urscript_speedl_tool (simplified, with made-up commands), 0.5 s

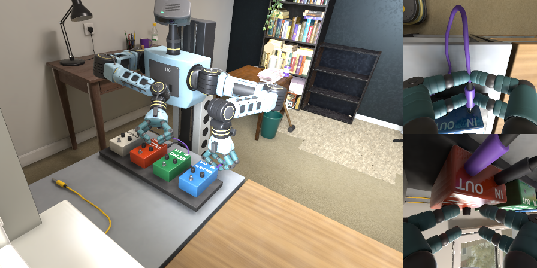R -140 502 769, -1 60 -80, 100 0 -2, 23, tips 19 -20 108, 19 20 108, -19 20 109, -19 -19 109. L 102 556 716, 9 99 -8, 80 -12 -59, 0, tips 19 7 108, 19 -8 107, -19 -11 107, -19 12 108. Base. Camera 1324, 3 50 86, 100 -6 0

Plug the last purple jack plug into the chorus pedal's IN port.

right: speedl(in_tool([0.000, 0.002, -0.002, 0.00, 0.00, 0.00]), a=5)
right: rq_move(202)
right: set_thumb([0.000, 0.000, 0.000])
right: set_index([0.000, 0.000, 0.000])
right: set_middle([0.000, 0.000, 0.000])
right: set_ring([0.000, 0.000, 0.000])
left: speedl(in_tool([-0.034, 0.000, 0.002, 0.00, 0.00, 0.00]), a=5)
left: rq_move(255)
left: set_thumb([0.000, 0.000, 0.000])
left: set_index([0.000, 0.000, 0.000])
left: set_middle([0.000, 0.000, 0.000])
left: set_ring([0.000, 0.000, 0.000])
set_base([0.000, 0.000, 0.002])
